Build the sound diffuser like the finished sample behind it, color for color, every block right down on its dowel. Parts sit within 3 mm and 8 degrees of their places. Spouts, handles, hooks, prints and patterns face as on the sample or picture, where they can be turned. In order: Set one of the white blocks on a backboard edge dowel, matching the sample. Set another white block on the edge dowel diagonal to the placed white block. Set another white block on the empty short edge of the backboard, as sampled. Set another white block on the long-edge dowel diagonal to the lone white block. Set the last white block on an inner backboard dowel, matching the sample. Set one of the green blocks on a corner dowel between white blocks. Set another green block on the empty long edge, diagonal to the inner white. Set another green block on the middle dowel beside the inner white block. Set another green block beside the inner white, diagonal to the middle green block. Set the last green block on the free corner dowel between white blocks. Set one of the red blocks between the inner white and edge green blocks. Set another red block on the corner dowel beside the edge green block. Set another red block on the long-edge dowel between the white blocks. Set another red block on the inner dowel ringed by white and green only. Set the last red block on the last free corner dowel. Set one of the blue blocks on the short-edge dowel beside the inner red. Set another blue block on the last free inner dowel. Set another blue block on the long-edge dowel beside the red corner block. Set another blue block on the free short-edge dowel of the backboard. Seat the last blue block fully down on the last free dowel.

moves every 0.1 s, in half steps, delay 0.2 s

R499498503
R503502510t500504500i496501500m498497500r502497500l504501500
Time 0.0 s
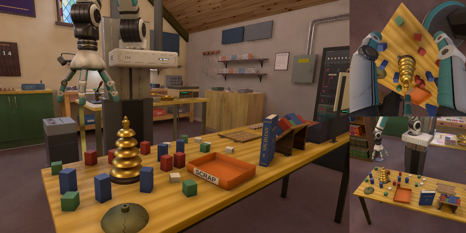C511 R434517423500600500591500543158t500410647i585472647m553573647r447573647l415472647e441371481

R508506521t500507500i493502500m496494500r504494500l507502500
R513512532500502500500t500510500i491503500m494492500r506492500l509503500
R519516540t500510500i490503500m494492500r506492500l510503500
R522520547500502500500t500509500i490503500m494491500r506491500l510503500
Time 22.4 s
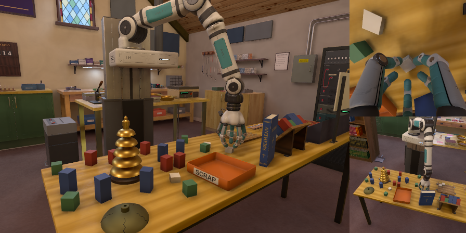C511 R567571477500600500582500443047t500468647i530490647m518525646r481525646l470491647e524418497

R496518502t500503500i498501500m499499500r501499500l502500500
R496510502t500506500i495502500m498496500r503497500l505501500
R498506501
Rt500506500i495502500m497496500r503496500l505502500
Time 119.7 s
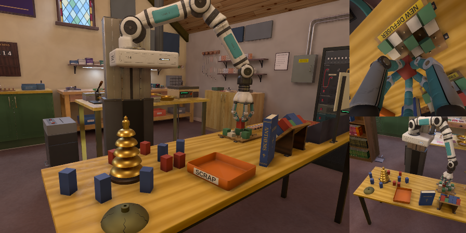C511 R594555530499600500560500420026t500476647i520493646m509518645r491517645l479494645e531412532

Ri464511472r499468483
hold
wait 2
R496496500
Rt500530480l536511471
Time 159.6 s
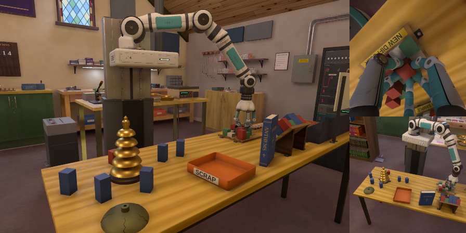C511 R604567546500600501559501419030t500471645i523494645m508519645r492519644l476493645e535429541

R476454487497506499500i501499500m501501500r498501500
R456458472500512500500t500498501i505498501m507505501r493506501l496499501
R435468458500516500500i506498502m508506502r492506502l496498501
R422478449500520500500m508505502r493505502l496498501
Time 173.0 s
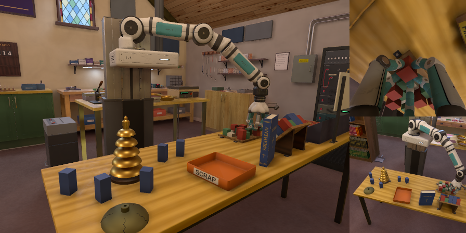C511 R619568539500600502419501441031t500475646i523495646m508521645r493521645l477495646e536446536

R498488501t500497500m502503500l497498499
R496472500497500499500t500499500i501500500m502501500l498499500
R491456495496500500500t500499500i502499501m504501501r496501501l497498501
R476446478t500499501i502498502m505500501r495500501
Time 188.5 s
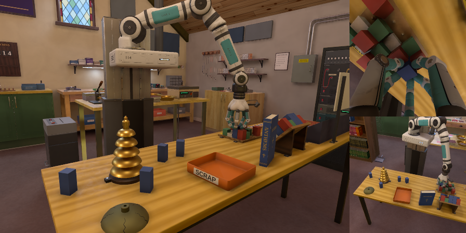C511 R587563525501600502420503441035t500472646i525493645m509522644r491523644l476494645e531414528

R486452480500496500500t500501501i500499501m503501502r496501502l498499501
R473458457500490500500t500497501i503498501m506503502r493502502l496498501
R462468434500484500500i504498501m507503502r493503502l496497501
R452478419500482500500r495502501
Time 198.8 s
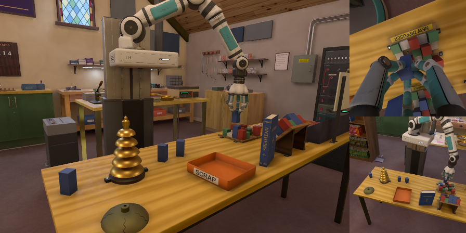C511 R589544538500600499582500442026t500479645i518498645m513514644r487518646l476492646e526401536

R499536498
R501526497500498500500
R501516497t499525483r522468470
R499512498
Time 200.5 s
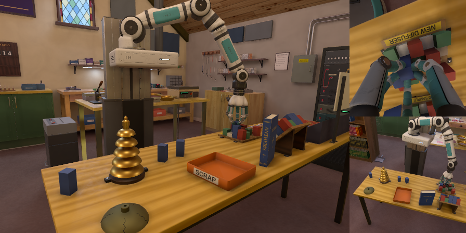C511 R590560538499600499582500443026t500479645i518497645m513514644r487518646l476493646e531413537

R496524500t499525484
R495530498t499525484r521468471
R493536499t500524485i469507476m480477477r521471474l534511476
hold
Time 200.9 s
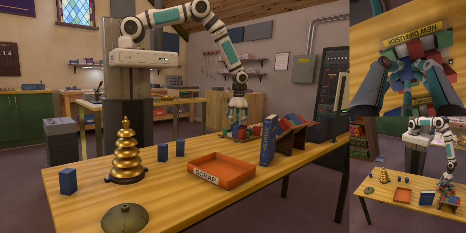C511 R590562538499600499582500443026t500479645i518497645m513514644r487518646l477493645e532416537

R493528499
hold
Ri470505478m480479480r521471476l534511477
Rt500519489i476504485m484484486r517477483l527509484
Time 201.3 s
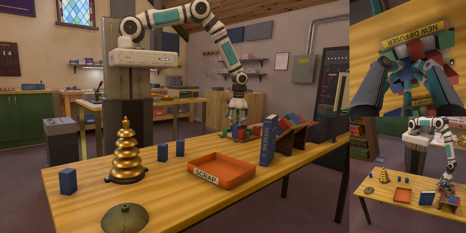C511 R590563538499600498582500443025t500479645i518499644m514512643r487517645l476492645e533417537

R495520498t500507497i491501496m494494496r506492496l510503496
R495512498t500499500i500500501m500501500r500500501l501500500
R496508500i501500500r500501500l500501500
R495504498m500501500r500501500l500501500
R496500500t500500499i501500499m500501500r499501500l500501499
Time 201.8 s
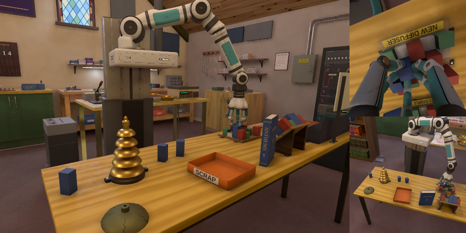C511 R590563538499600498582500443027t500476646i519499645m515512643r486518645l475491646e533417537

R496498500t500498499i502499499m501502499r498503500l499500499
R497496499t500498499i503499499m502503499r498503500l498499499
R497490499t500498500i503498500m502503500r498503501
R497474499502500499500t500499500i501499500m501502500
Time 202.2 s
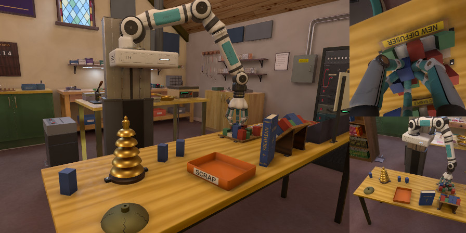C511 R590563538499600499582500443031t500475645i521499644m516514643r485520645l473492645e532417537

R495458498504500498500t500499501i504496502m500504502r499502501l499500501
R482452486t500498501i504495502m500506503r499502501l500500501
R466458470500498500500t500496501i507494502m502508503r498503501l498500501
R448468452500496500500t500496501
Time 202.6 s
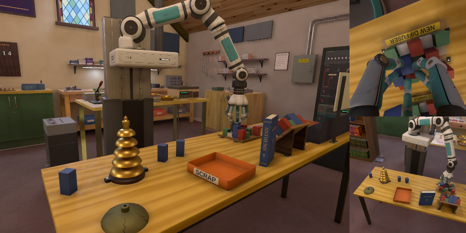C511 R589557537500600500582500443037t500473645i524496644m517518644r484522646l472491645e531412536

R433476439500494500500i504497501r498502500
R422484431500494500500m501502501
R419488428500494500500r499501500
R419492428m500501500
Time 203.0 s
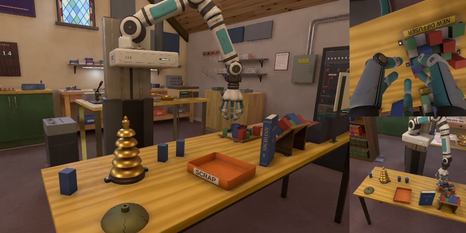C511 R577551526500600500584500446045t500469647i529491646m519524646r482525647l470491646e526401530

R419494428498496501500
R419496428498494501500
R419496428500494500500
R419498428500494500500
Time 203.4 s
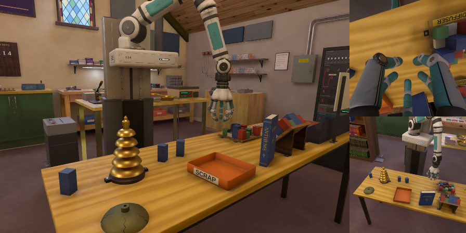C511 R559549510500600500586500449047t500469647i530490646m519525646r481525646l470491646e520394520

R418498426498494501500
R419500428498494501500
R419500428500496500500
R419502428500496500500
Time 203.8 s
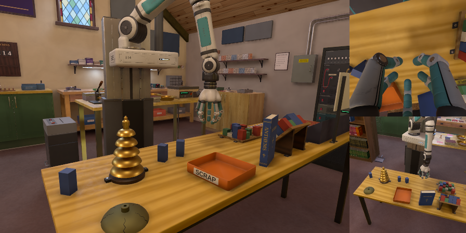C511 R542549494500600500588500453047t500469647i530490646m519525646r481525646l470491646e514390507

R419502428498494501500
R419504428498494501500
R417506429498494501500
R419508428498494501500
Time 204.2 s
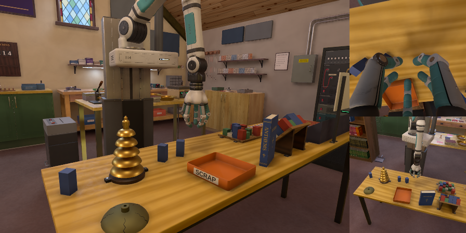C511 R524550478500600500590500457047t500469647i530490646m519525646r481525646l470491646e505388493

R419508428500494500500
R422512429500494500500
R426516433
R438520445498496501500
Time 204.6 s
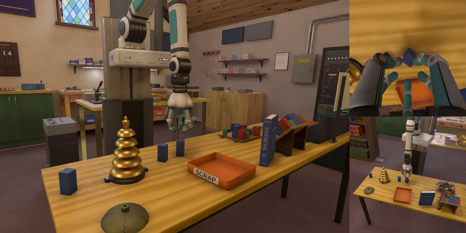C511 R506552461501600501592500461047t500469647i530490646m519525646r481525646l470491646e494390480

R450522460498496501500
R467522474498496501500
R482520486
R493512495
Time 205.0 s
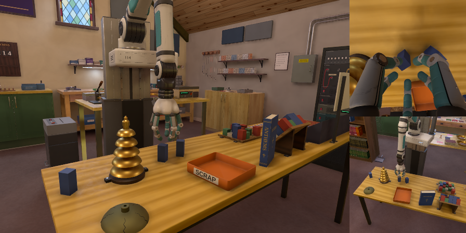C511 R494557450500600500593500463047t500469647i530490646m519525646r481525646l470491646e484394469

R497502499500500500500
hold
hold
R498512501
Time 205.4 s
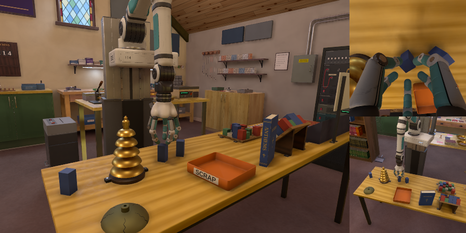C511 R493559449500600500593500464047t500469647i530490646m519525646r481525646l470491646e483397467

R498524501
R498524501
R498518501t500502500i499500500m499499500r501499500l501500500
R498512501t500505500i496501500m497497500r503496500l504501500
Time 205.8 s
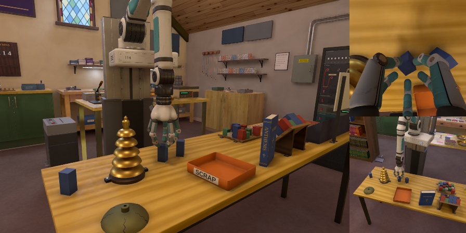C511 R493563449500600500593500464047t500469647i530490646m519525646r481525646l470491646e484399466

R496506502t500505500
Rt500505500i496501500m497497500r503496500l504501500
Rt500505500i496501500m497496500r503496500l504501500
Rt500505500i496501500r503496500l504501500
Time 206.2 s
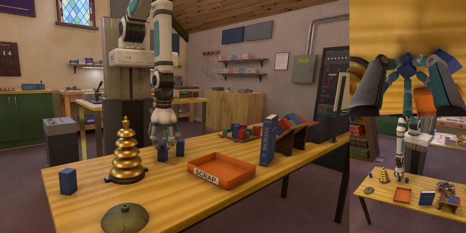C511 R493565449500600500593500464039t500473647i527491646m516523646r484522647l473492646e484402464

Rt500500499i496501500m497496500r500499500l504501500
Rt500499499i496502500m501500500r500500499l504501500
Ri500501500m501500500l504501500
R498496501t500508497i492503496m495492496r506491496l507502496
R498478501500502500500t500518491i478507487m486480487r514480487l521507487
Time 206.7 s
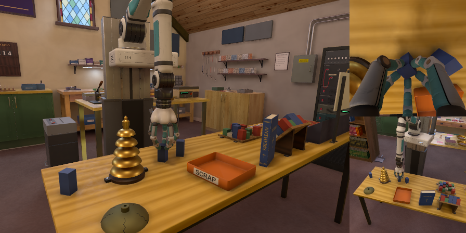C511 R493565449500600500593500464035t500474647i523492647m515521647r485521647l477493647e484402464

R501456502t500526485i467510476m479471476r521471477l532510476
R508436507500506500500t500527483i465511474m480471475r519471475l533511475
R519424511500508500500i466510475m486472479r514472479l532510476
R538420519500508500500t500527483m489472480r511472480
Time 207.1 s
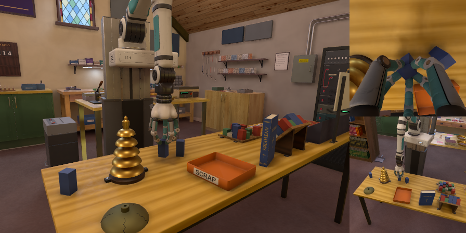C511 R493559449500600500593500463026t500476646i521494645m508518644r493518644l480494645e483398466

R558424528500510500500m490471480r511471480
R575440537500510500500t500527484m491471481r510471480
R585458543502510499500
R590474545502510499500m492470481r509470480
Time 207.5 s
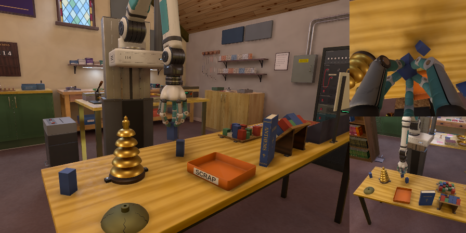C511 R504542454500600499590500456026t500476646i521494645m507518644r493518644l480494645e485384478

R592484545500510500500
R593490546500512500500t500527483m494470481r508470480l532510476
R594494548501512497500
R591496552501510497500i466510475m495470481r506470481
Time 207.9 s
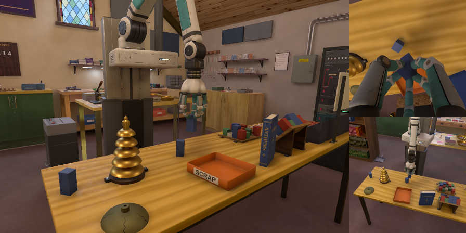C511 R524537464499600499586500449025t500476646i521494645m507518644r493518644l480493645e494381490

R590498554502510499500
R589498557502510499500t500528483m496469482r505469481
R588498558499510498500
R586498559499510498500m497469482r504469481
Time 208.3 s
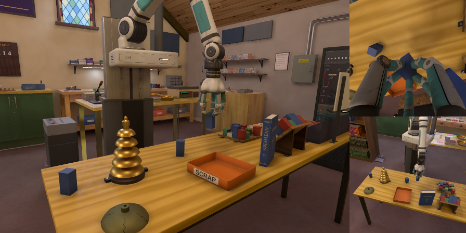C511 R545537475499600500581501442025t500476646i521493645m507518644r492517644l480493645e504383499

R585500561502510499500
R584500564502510499500t500528482i466511474m499469482r503469481l533511475
R580502566499510498500
R579502568499510498500m500468482r502468481
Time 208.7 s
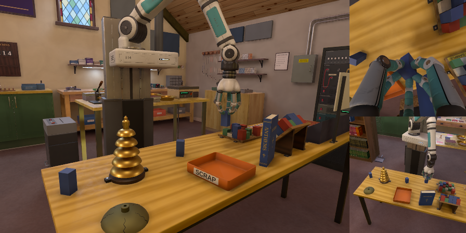C511 R565537488499600500577501436025t500476646i521493645m508517644r492517644l480493645e513388507

R578502571501510497500
R577504572502510499500m501468482r501468481l533512475
R575504573502510499500
R574506576499510498500t500529482m502468483r500468482
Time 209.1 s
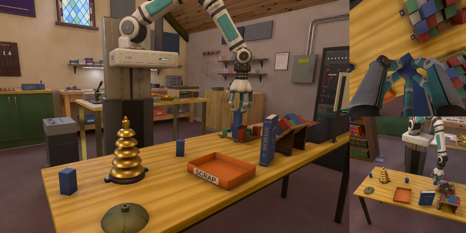C511 R583538504500600500571500430025t500476646i521493645m508517644r492517644l480493645e520395517

R571508575499512498500
R570510573502510499500i465512473m503468483r499467482
R566514568502510499500
R554518558499508498500
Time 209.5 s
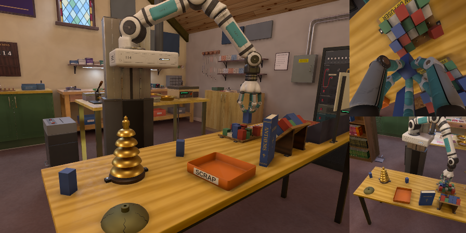C511 R600541520499600500565500424026t500476646i521493645m508517645r492517644l480494645e527404526

R541520545499506498500
R527520529501504497500
R512520516502504499500
R503510505
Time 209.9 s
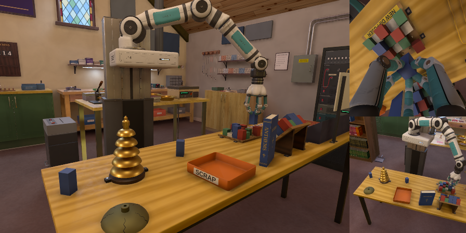C511 R612545531499600499561500421026t500476646i521494645m508517645r492517644l480494645e532416532

R498502501
hold
hold
R498502501502498499500
R498506501
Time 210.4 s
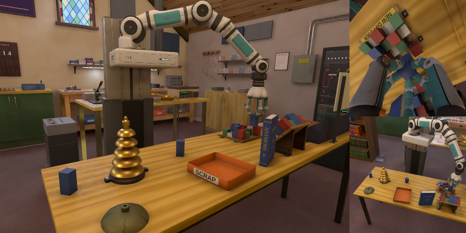C511 R613548533499600500560500420026t500476646i521494645m508517645r492517644l480494645e534421533

R498510501503500501500t500529481i465511473r498468482l533511475
R498510501
R498514501
R498518501
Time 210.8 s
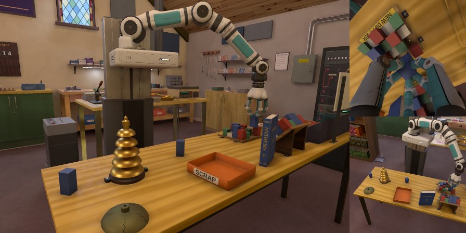C511 R613549533499600502560502420026t500476646i521493645m508517645r491517644l480493645e534422533

R499516503
R498512501m503469484l533510475
R496514502
R496518502
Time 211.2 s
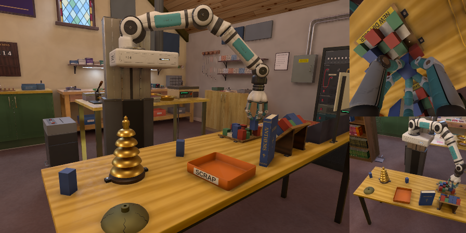C511 R614553533499600502560502420026t500476646i521493645m508517645r491517644l480493645e535426533

R496516502
R498512501
R498508501
R496510500
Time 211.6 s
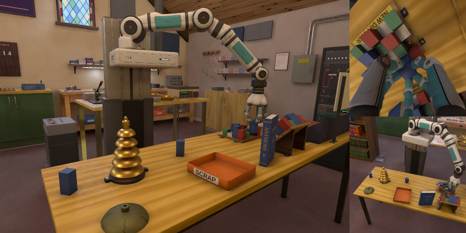C511 R613557533499600502560502420026t500476646i521493645m508517645r491517644l480493645e535429533

R496512500t500530480i465510473m504469484r498468483
R496514502
R496516502
R496522500
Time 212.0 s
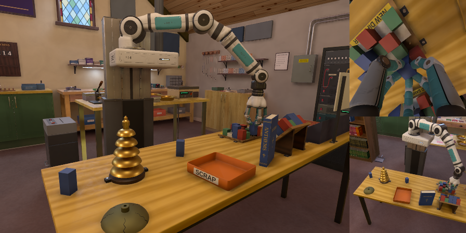C511 R613560533499600502560502420026t500476646i521493645m508517645r491517644l480493645e535432533

R494530501
R494534501
R494528501t500527484i467511476m484473477r516473477l532511477
hold
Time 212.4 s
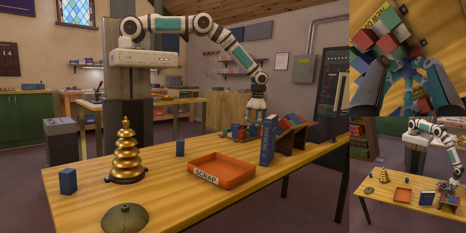C511 R613563533499600502560502420025t500476646i521493645m508517644r491517644l480493645e536435533

hold
hold
R494520501t500521489i474508484m489479485r511478485l525508484
R496512500t500507497i491503496m496492496r504492496l510503496
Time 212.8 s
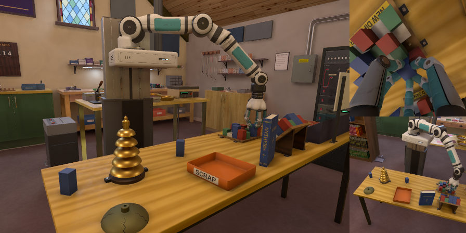C511 R613563533499600502560502420025t500476645i521494645m506518643r493517644l479494645e536436533

R496508500t500499500i500500501m501500500r500500501l500499500
R496504500i501500500r499500500
R496500500m501501500r499501500l500500499
R496496500t500500499i501499499l501500499
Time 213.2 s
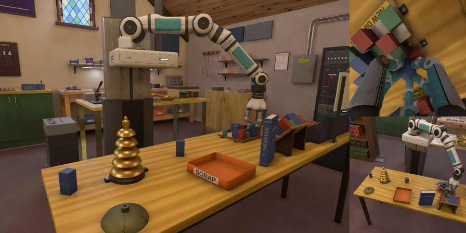C511 R614563533499600502560502420028t500474646i522494645m506519644r493518644l477494646e536435533

R496494502t500498500i503498500m502502500r498502500l499499500
R498490501l499499500
R498472501r498502499
R495454498t500500499r500500499l500499499
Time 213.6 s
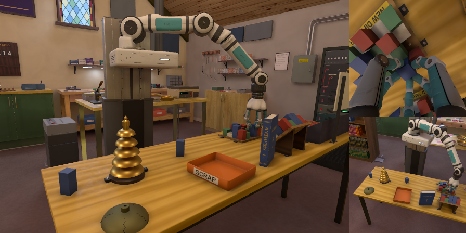C511 R614563533499600502560502420032t500473646i524493645m508520644r491520644l476493646e536434533

R485436492500496500500t500501500r499500500l500499500
R473426482500494500500t500499501i503499501m505503502r495503502l497498501
R455426466500494500500t500497501i504499501m508504502r493504502l495498501
R436434451500492500500i504498501m508504502r493504502l495498501
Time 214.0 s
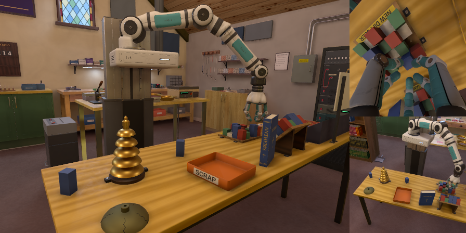C511 R612552532499600502562502421033t500472646i525492645m509521644r490521644l476492645e535425533

R424446443498492501500t500497500i503499501m506503501
R420458439498492501500
R416466436500492500500l499500500
R416472436500492500500
